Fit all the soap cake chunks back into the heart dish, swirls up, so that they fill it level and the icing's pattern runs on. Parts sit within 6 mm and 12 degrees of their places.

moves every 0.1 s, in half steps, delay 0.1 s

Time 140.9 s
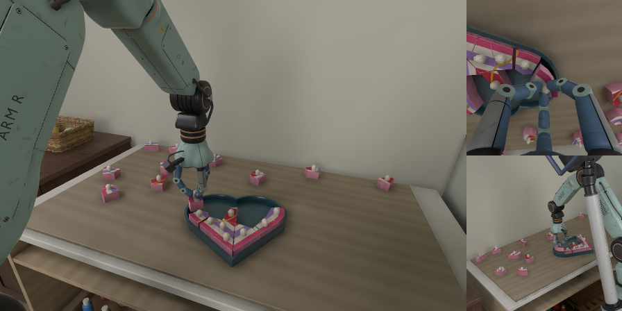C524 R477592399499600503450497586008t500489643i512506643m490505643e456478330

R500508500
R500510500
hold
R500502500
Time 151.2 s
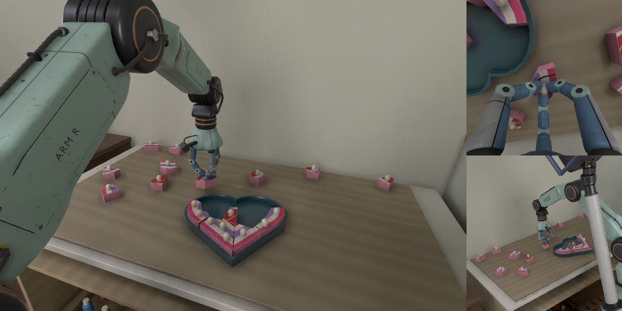C524 R482593424500600502468499595008t500487644i509506643m488505643e459494347

R513486415498554502500m523490485
R510490437498540500500
R507496459498526500500
R504502480498514502500
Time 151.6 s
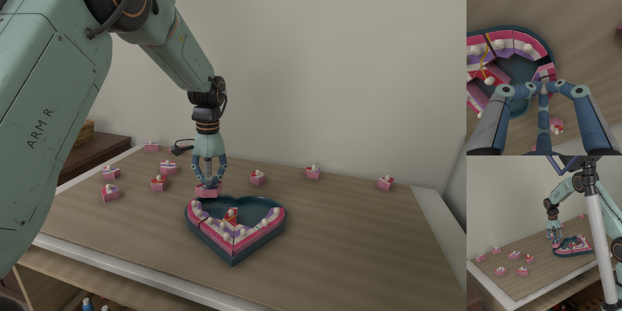C524 R484591409500600501499499600008t500487644i509506643m488505643e459485337

R501504494
hold
hold
hold
R500502500498486498500i480487485m523491484
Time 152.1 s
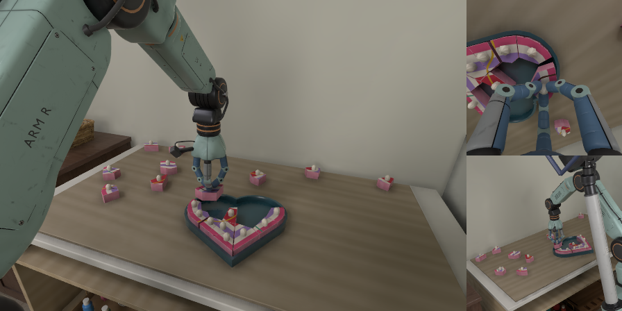C524 R485592409499600501501499600008t500487644i509506643m488505643e459485337

R500506498498474498500
R500510500498482498500
R502514500
R500520500500498500500
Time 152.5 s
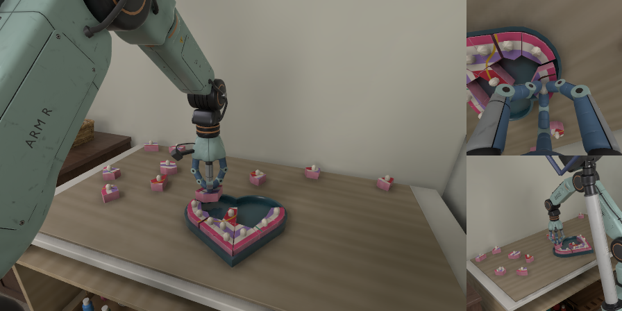C524 R485593408501600499489501599008t500488644i509506644m489506643e459486338

R500524500
R496522503
R491516505
R491510505
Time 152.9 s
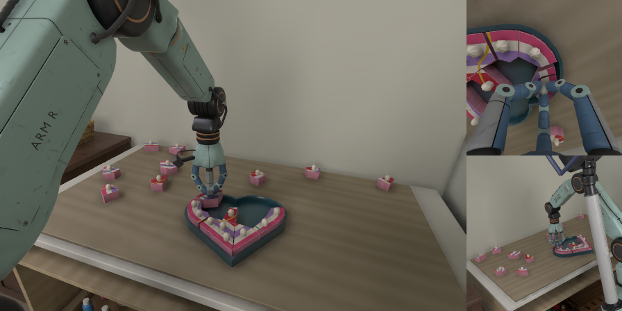C524 R484598409501600499488501599008t500488644i509506644m489506643e460488340

R496506503
R498504502
hold
Ri480486485m524491484
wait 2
Rt500508496i489493493m513495493
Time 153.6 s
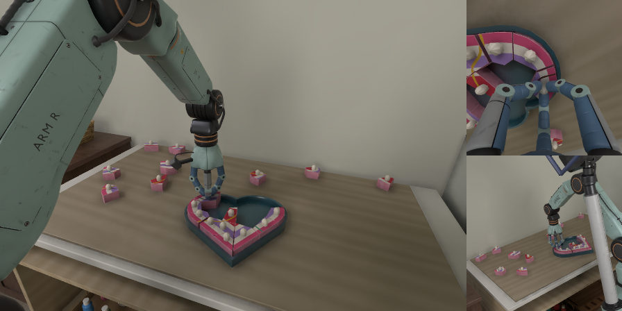C524 R483599409501600499488501599009t500487644i510506644m488506644e460488341

R498500500t500501500i499500500m500499500
Rt500498500i502501500m498501500
R500500500t500496500i503502500m497502500
R500498502t500488501i512506501m491506501
R500492502t500482502i516509502m486509502
R500480500t500487502i513507502m489507502
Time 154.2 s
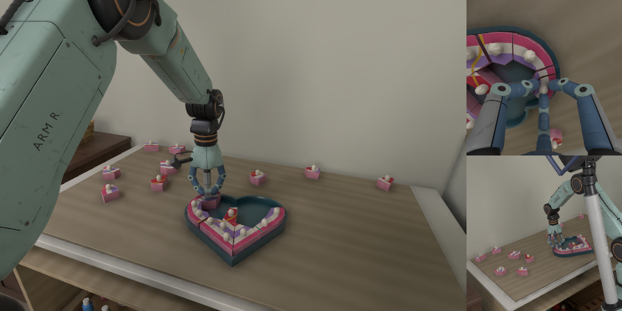C524 R483599410501600499488501599025t500479645i517510645m482509645e460488341

R500466500
R500454500
R500450500m499501501
R500468500
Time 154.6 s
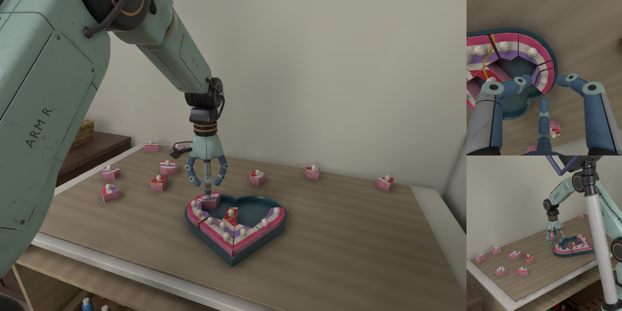C524 R483591410501600500488500599045t500469646i526515646m474515646e459486338

R500490500
R500500500
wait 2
R500498500
Re499506496
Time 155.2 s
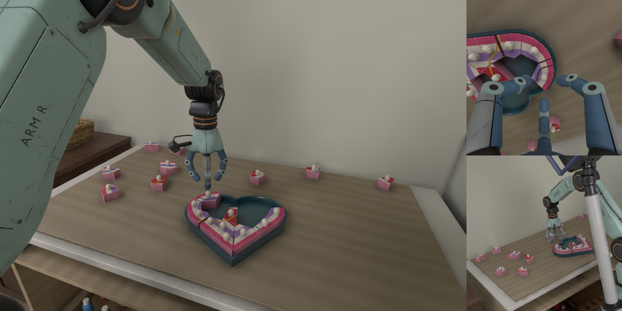C524 R483588410501600499488501599046t500469646i527516646m473515647e458484337

Re499510494
Re497514492
Re497516490
Re497522490
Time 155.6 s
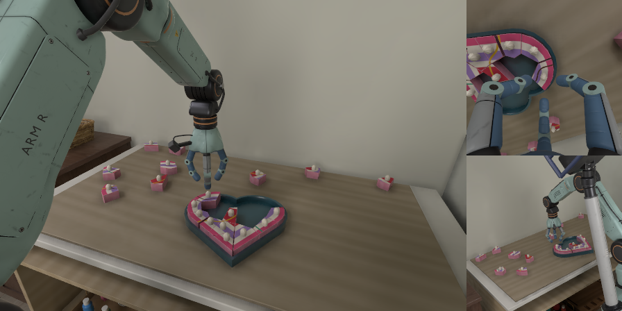C524 R483588410501600500488500599046t500469646i527516646m473515647e458486336

R500498500e496524487
Re496526487
Re495528489
Re495530489
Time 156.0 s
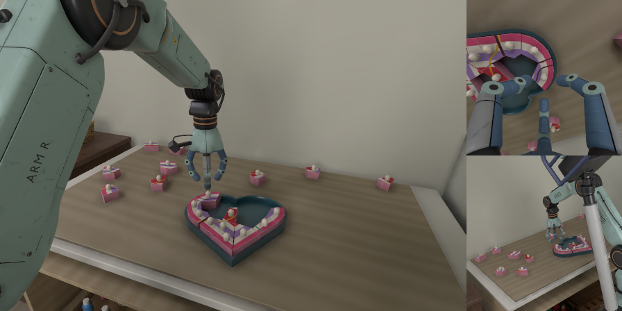C524 R483588409501600500488500599046t500469646i527516646m473515647e457491333

Re495532489
Re495532489
R500500500e497532492
Re497532492
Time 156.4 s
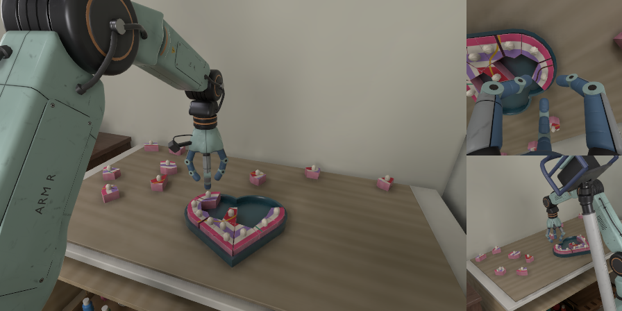C524 R483587409501600500488500599046t500469646i527516646m473515647e456498331

Re497528494
R500502500e499524496
Re498518498
R500502500e500514498
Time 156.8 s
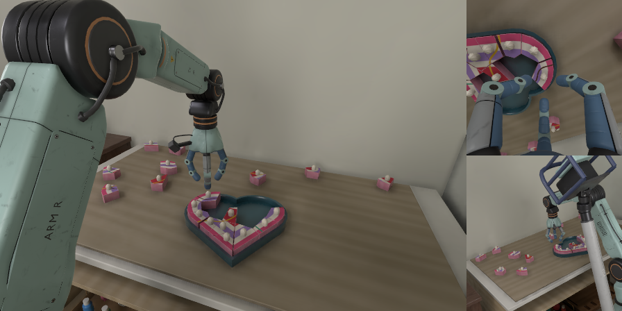C524 R483588410501600500488500599046t500469646i527516646m473515647e456505329

Re500510500
hold
hold
hold
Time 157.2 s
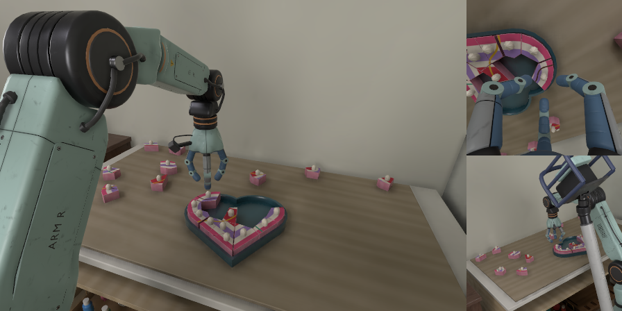C524 R483588410501600500488501599046t500469646i527516646m473515647e456506329

hold
R502502500500502500500 B500500501
R504502499 B500500502
R506500497 B500500503
R508500497500502500500 B500500504
R510500497 B500500506
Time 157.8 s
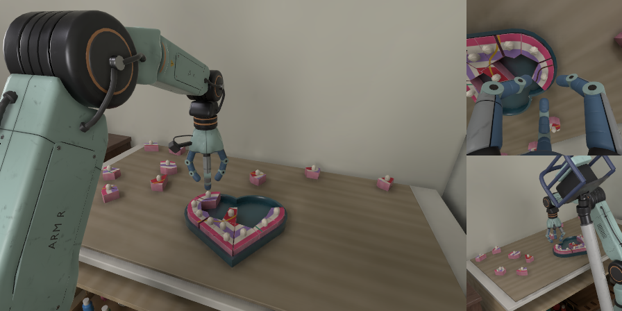C524 R483588409501600500489501599046t500469646i527516646m473515647e455506329

R511500495500502500500 B500500507
R513500496500504500500 B500500508
R515500496500504500500 B500500509
R515502494500504500500 B500500509
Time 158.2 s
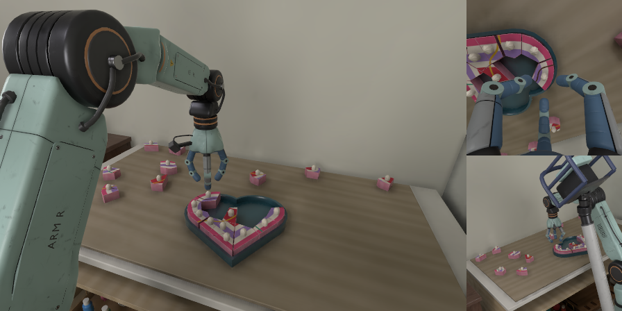C524 R483588410501600500489500599046t500469646i527516646m473515647e455506329

R517502492500504500500 B500500510
R519500492500504500500 B500500512
R521500493500506500500 B500500513
R523500493500506500500 B500500514
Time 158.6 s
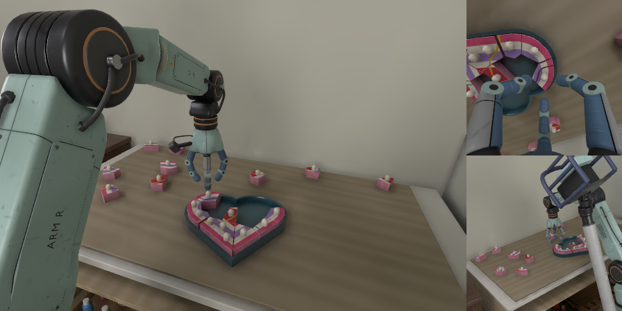C524 R483588409500600500489500599046t500469646i527516646m473515647e455506329

R525500491500506500500 B500500514
R525500491500506500500 B500500515
R528500489500506498500 B500500516
R528500489500506498500 B500500517
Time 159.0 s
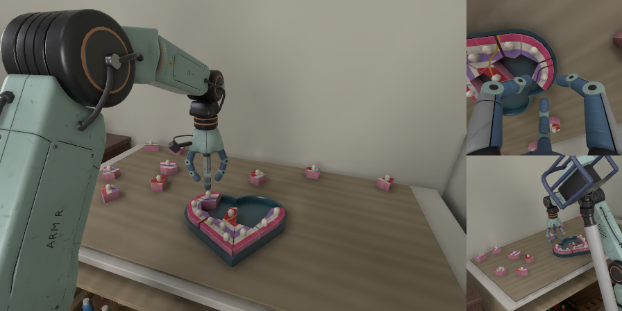C524 R483588409500600500489500599046t500469646i527516646m473515647e454506329

R530500490500508500500 B500500518
R532500488500508500500 B500499519
R532500488500508500500 B501499520
R534500486500508500500 B501500520
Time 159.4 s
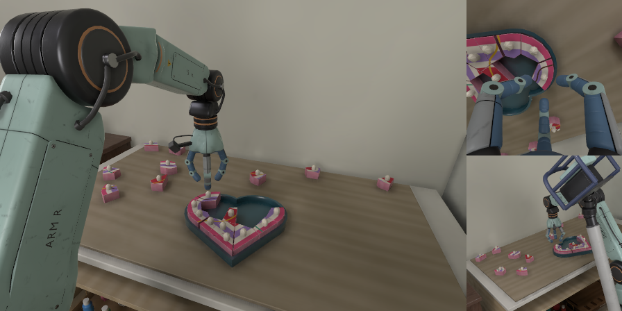C524 R483588409501600500489500599046t500469646i527516646m473515647e454506329

R534502488500508500500 B500500521
R536500486500508500500 B500500522
R536500484500508500500 B500500522
R536500486498508500500 B500500522
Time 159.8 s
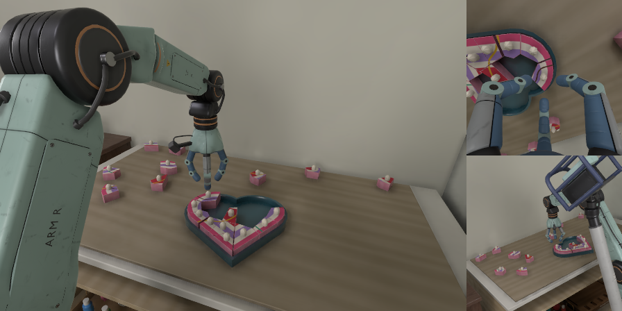C524 R483588410500600500489500599046t500469646i527516646m473515647e453506330

R538500487498510498500 B500500522
R538500485500510498500 B500500523
R538500485500510500500 B500500524
R540500485500510500500 B500500525
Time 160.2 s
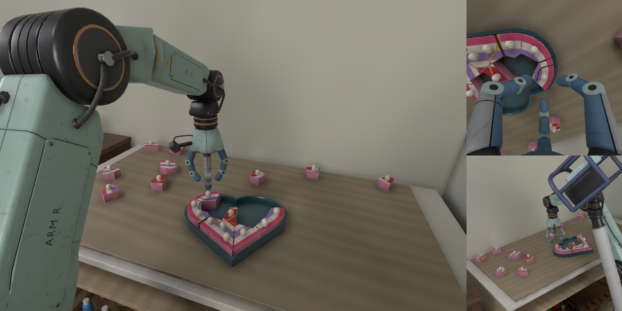C524 R483588409501600500489500599046t500469646i527516646m473515647e452506330

R540502485500510500500 B500500524
R540500485500510500500 B500500524
R540500485500510500500 B500500525
R540500483500510500500 B500500525
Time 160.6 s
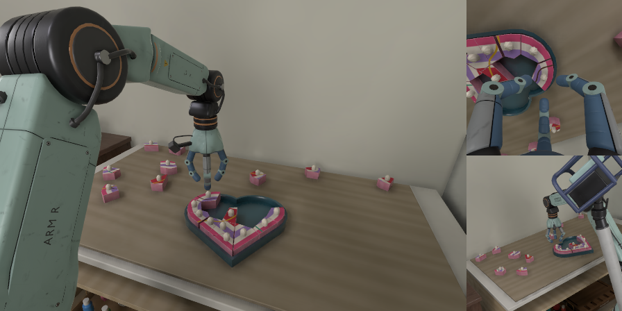C524 R483588410500600500489500599046t500469646i527516646m473515647e451506331

R540500483500510498500 B500500525
R540500485500508498500 B500500524
R540500485500508500500 B501499525
R542500485500510500500 B501499525
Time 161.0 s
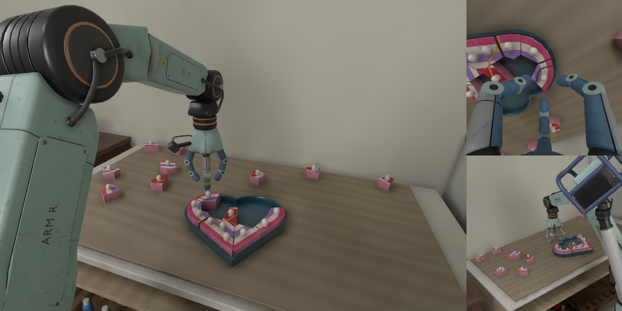C524 R483588409501600500488500599046t500469646i527516646m473515647e450506331

R542500485498510500500 B500500525
R538500483498510500500 B500500524
R538500483500510500500 B500500525
R540500487500510500500 B500500524
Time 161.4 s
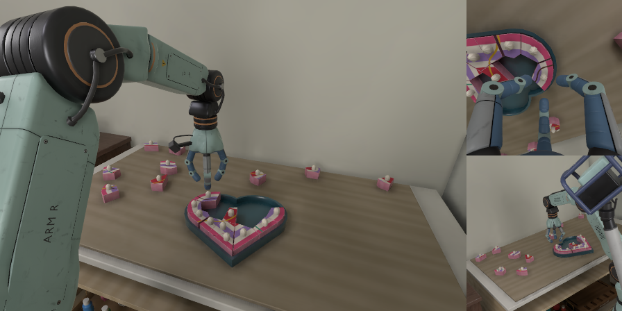C524 R483588409500600499488501599046t500469646i527516646m473515647e450506331

R540500485500510498500 B500500523
R538500485500508498500 B500500523
R536500484500508500500 B500500523
R538500487500510500500 B500500523
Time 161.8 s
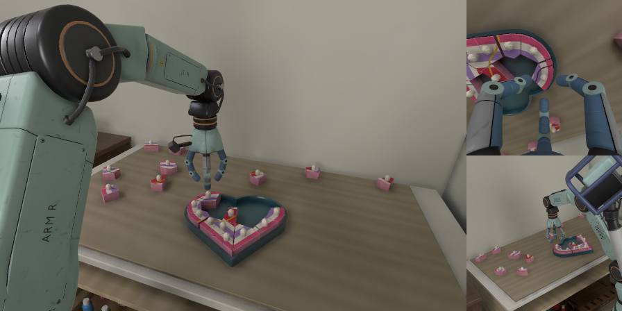C524 R483588410501600500488500599046t500469646i527516646m473515647e449506331

R536500486500510500500 B500500522
R536500486500508500500 B500500521
R534500486500508500500 B500500521
R532500488500508500500 B500500521
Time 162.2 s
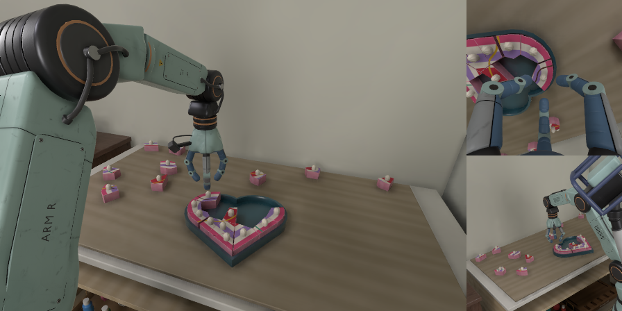C524 R483588409500600500488500599046t500469646i527516646m473515647e449506332

R532500488500508498500 B500500520
R532500488498508498500 B500500519
R532500490498508500500 B500500518
R527500491500506500500 B500499517
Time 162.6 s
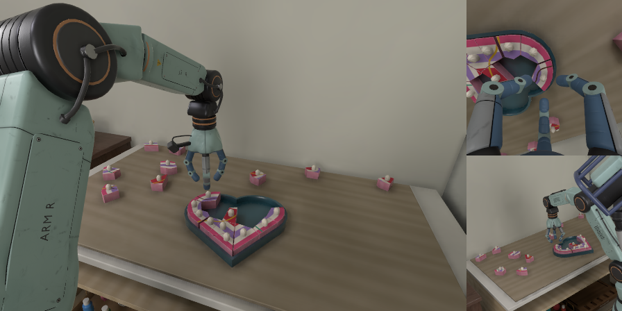C524 R483588409501600500488501599046t500469646i527516646m473515647e448506332

R526500489500506500500 B501499516
R526500489500506500500 B501500515
R523500493500506500500 B500500514
R523500493500506500500 B500500514
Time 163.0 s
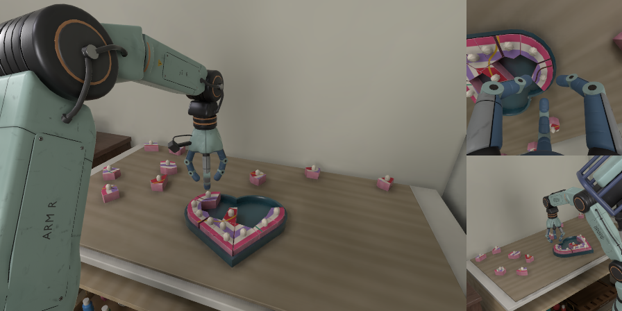C524 R483588410500600499488501599046t500469646i527516646m473515647e448506332

R521500493500504500500 B500500513
R519500492500504500500 B500500512
R517500492500504500500 B500500511
R517500494500504500500 B500500510
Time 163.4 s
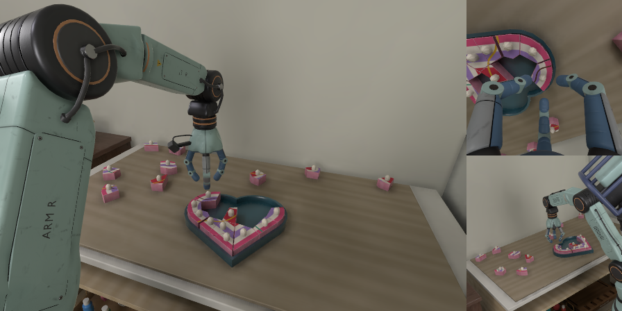C524 R482588410500600499488501599046t500469646i527516646m473515647e447506332

R515500496500504498500 B500500508
R513500496 B500500507
R511500495500502500500 B500500507
R508500497 B500500506
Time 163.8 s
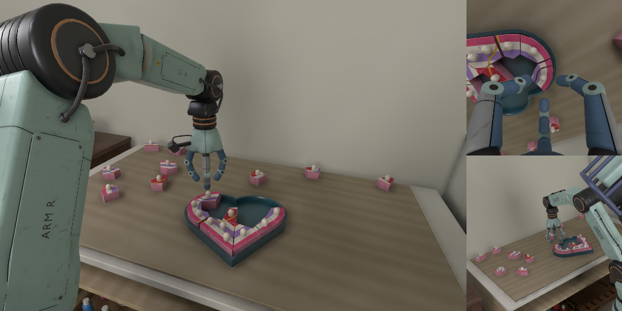C524 R483588410501600500488500599046t500469646i527516646m473515647e447506332

R506500499500502500500 B500500505
R504500499 B500500503
R504500499 B500500502
hold
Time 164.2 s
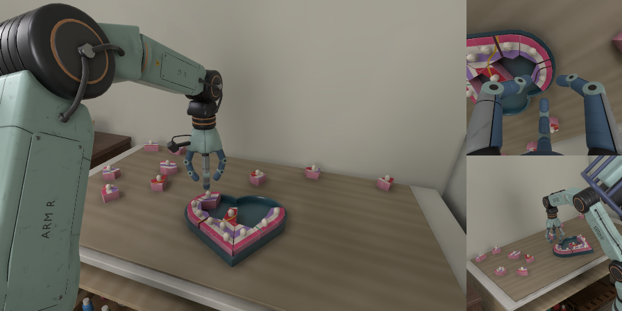C524 R482588410501600500488500599046t500469646i527516646m473515647e447506332

R502500498500502500500
R504500499 B500500502
R506500499 B500500504
R508500497500502500500 B500500505
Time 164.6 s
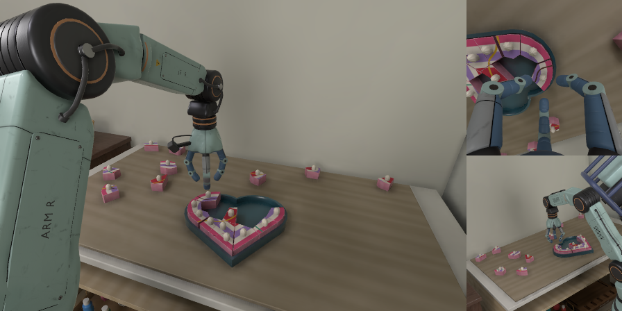C524 R482588410501600500488500599046t500469646i527516646m473515647e447506332

R511500495 B500500507
R515500496500504500500 B500500508
R517500494500504500500 B500500510
R519500492500504500500 B500500511
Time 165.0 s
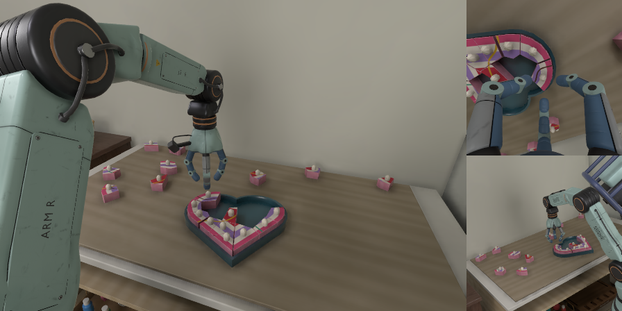C524 R483588410501600500488500599046t500469646i527516646m473515647e447506332

R519500492500506500500 B500500512
R521500493500506500500 B500500513
R525500491500506500500 B500500515
R528500489500506500500 B500500516
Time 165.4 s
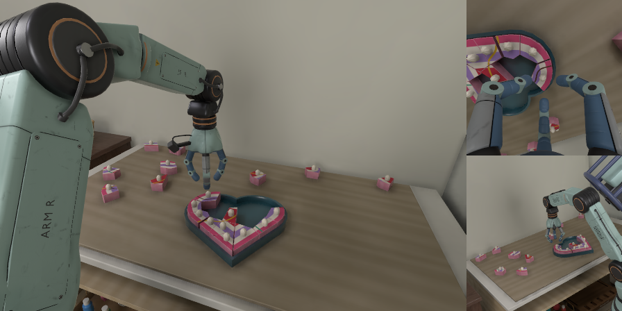C524 R482588410500600500488500599046t500469646i527516646m473515647e447506332

R526502489500506500500 B500500516
R528500489500506500500 B500500516
R530500490498506500500 B500500517
R528500489498508500500 B500500517
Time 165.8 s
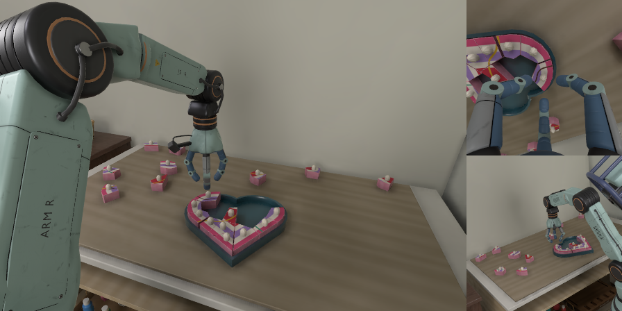C524 R483588410500600499488501599046t500469646i527516646m473515647e446506333

R528500489500508498500 B500500518
R528500489500506498500 B500500518
R528500489500506500500 B500500517
R527500491500506500500 B500499516
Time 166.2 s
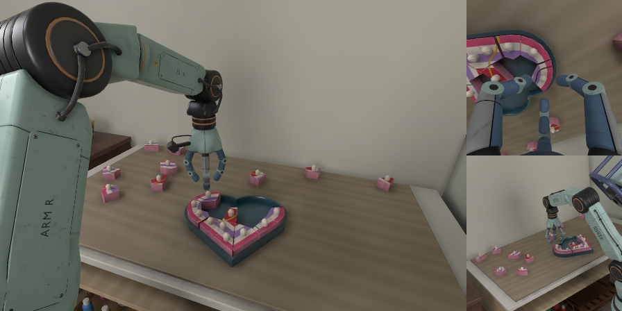C524 R482588410501600499488501599046t500469646i527516646m473515647e446506333

R525500491500506500500 B501499516
R525500491500506500500 B501500515
R523500491500506500500 B500500514
R521500491500506500500 B500500513
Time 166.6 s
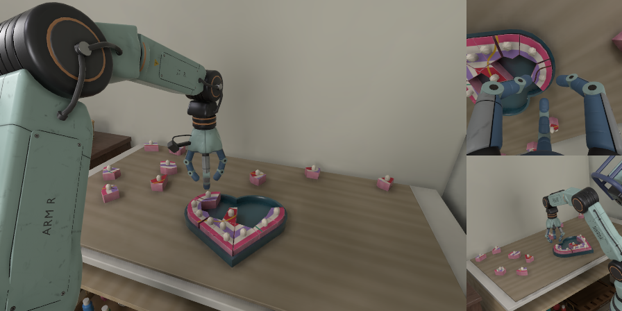C524 R482588410501600500488500599046t500469646i527516646m473515647e446506333

R521500493500506500500 B500500512
R517500494 B500500511
R515500494500504500500 B500500510
R515500496 B500500508
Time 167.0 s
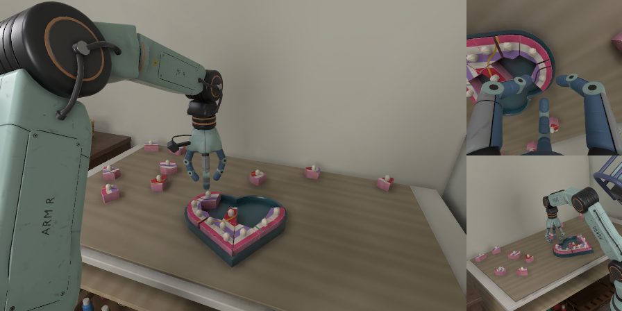C524 R482588410500600500488500599046t500469646i527516646m473515647e445506333

R510500497500502500500 B500500506
R506500497 B500500505
R504500499
hold
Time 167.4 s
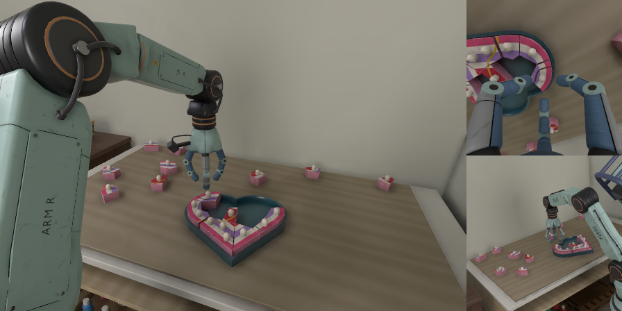C524 R482588410500600500488500599046t500469646i527516646m473515647e445506333

R502500500500502498500 B500500501
R502500498
R504500499 B500500502
R506500499 B500500503
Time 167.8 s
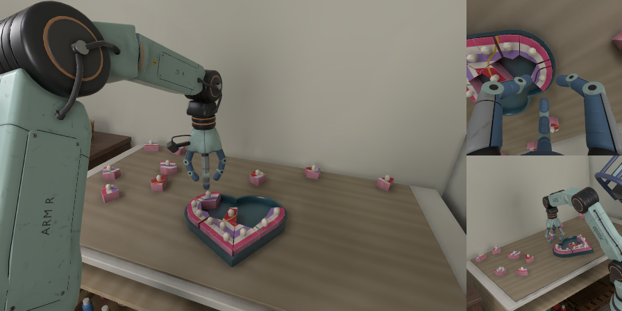C524 R482588410501600500488500599046t500469646i527516646m473515647e445506333

R506500499500502500500 B500500504
R508500497 B500500505
R511500495500502500500 B500500506
R511500495 B500500506
